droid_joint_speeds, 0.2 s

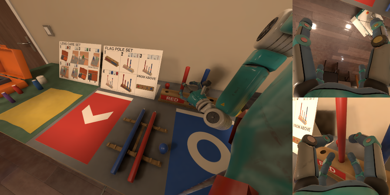R joints 24 64 -103 101 -49 -106 -77, 319 -504 951, 86 -50 0, -35 -60 -72, 45, tips 0 -30 122, 28 0 123, 0 29 123, -29 0 123. L joints 88 55 -62 89 -81 103 -35, 491 224 1271, 0 0 -100, 0 -100 0, 126, tips 0 73 123, 73 0 123, 0 -73 123, -73 0 123. Torso joints 629. Base. Head -42 39. Camera 140 -57 1234, 58 -52 -63, -67 -74 0

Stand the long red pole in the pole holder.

[-0.42, 0.18, 0.49, 1.12, 0.18, 0.31, -0.59, 0.60, 0.000, 0.000, 0.000, 0.000, 0.000, 0.000, 0.000, 0.000, 0.000, 0.000, 0.000, 0.000, 0.00, -0.02, -0.01, -0.05, -0.01, 0.00, -0.03, 0.00, 0.000, 0.000, 0.000, 0.000, 0.000, 0.000, 0.000, 0.000, 0.000, 0.000, 0.000, 0.000, -0.001, 0.000, 0.000, 0.00, 0.00, 0.00]
